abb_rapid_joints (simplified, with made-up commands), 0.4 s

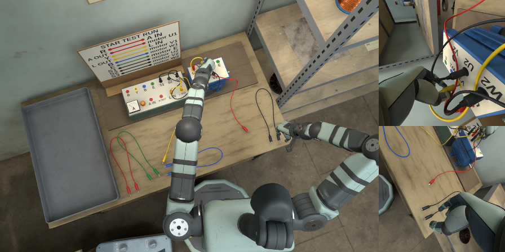R joints 143 36 6 129 18 1 -54, 382 -257 971, -29 -16 -94, 80 49 -33, 17, tips 12 19 104, 13 60 105, 6 36 62, -8 34 55. L joints 110 -9 7 62 -3 10 -67, 738 76 1010, 64 36 -68, -49 87 0, 2, tips 12 -29 104, 13 -50 105, 6 -38 52, -8 -36 47. Torso joints 814. Base. Camera 142 170 2268, 24 -1 -97, -6 -100 0
T_ROB_R: MoveAbsJ [142.6,35.8,6.4,128.7,17.8,0.7,-54.1], v10, fine, tool0;
T_ROB_R: g_MoveTo 16.7;
T_ROB_R: Set_thumb [12.4,18.8,104.3];
T_ROB_R: Set_index [12.9,60.1,105.2];
T_ROB_R: Set_middle [5.7,36.2,62.2];
T_ROB_R: Set_ring [-8.1,33.6,55.0];
T_ROB_L: MoveAbsJ [109.8,-9.1,7.1,62.1,-2.8,9.8,-67.2], v10, fine, tool0;
T_ROB_L: g_MoveTo 2.0;
T_ROB_L: Set_thumb [11.9,-29.1,103.5];
T_ROB_L: Set_index [13.4,-49.8,104.8];
T_ROB_L: Set_middle [5.5,-37.7,52.2];
T_ROB_L: Set_ring [-8.4,-35.9,47.1];
Set_torso [813.6];
Set_base [0.0,0.0,0.0];

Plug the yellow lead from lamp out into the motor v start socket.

T_ROB_R: g_MoveTo 16.5;
T_ROB_R: Set_thumb [12.5,18.7,104.4];
T_ROB_R: Set_middle [5.7,36.3,61.8];
T_ROB_R: Set_ring [-8.1,33.5,55.1];
T_ROB_L: MoveAbsJ [109.6,-9.1,7.0,62.0,-2.9,9.7,-67.2], v10, fine, tool0;
T_ROB_L: g_MoveTo 0.0;
T_ROB_L: Set_thumb [14.9,-45.7,97.7];
T_ROB_L: Set_index [16.4,-32.7,97.8];
T_ROB_L: Set_middle [5.5,-37.8,53.0];
T_ROB_L: Set_ring [-8.4,-36.0,47.0];
